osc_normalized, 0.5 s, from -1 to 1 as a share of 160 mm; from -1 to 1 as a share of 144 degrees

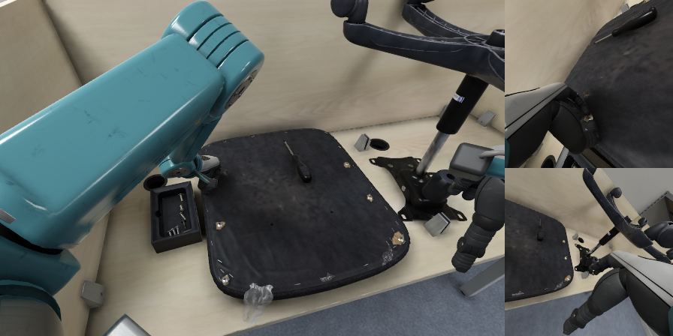R 426 -85 345, 0 0 -100, 100 0 0, 96, tips 15 -12 123, 21 106 124, 4 106 125. L 503 391 65, 1 -1 -100, -97 -23 -1, 6, tips 18 -32 105, 18 -61 107, 7 -44 68. Camera 147 43 596, 62 37 -69, 51 -86 0

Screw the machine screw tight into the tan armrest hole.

[0.000, 0.001, 0.000, 0.000, 0.000, 0.000, -1.00, 0.000, 0.000, 0.000, 0.000, 0.000, 0.000, 0.000, 0.000, 0.000, -0.008, 0.000, 0.003, -0.001, 0.000, 0.090, 1.00, -0.005, -0.022, 0.005, 0.005, 0.012, -0.003, -0.006, 0.000, 0.037]
